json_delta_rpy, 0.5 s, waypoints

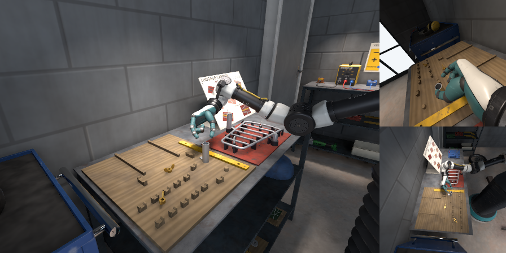R 633 -225 111, -28 77 -58, 94 34 0, 24, tips 15 19 124, 15 74 125, 6 44 74, -10 40 66, -21 39 60. Base. Camera 532 419 393, 22 -91 -36, -97 -22 -2

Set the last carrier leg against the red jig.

{"arm": {"position": {"x": -6.4, "y": 13.8, "z": -44.5}, "rotation": {"roll": 0.0, "pitch": 0.1, "yaw": 0.0}, "thumb": {"thumb_x": 0.1, "thumb_y": -0.2, "thumb_z": 0.0}, "index": {"index_x": -0.1, "index_y": 0.7, "index_z": 0.0}, "middle": {"middle_x": 0.0, "middle_y": -0.1, "middle_z": 0.5}, "little": {"little_x": -0.5, "little_y": 0.0, "little_z": -0.8}}, "base": {"forward": 0.1, "left": -0.1, "turn_left": 0.0}}
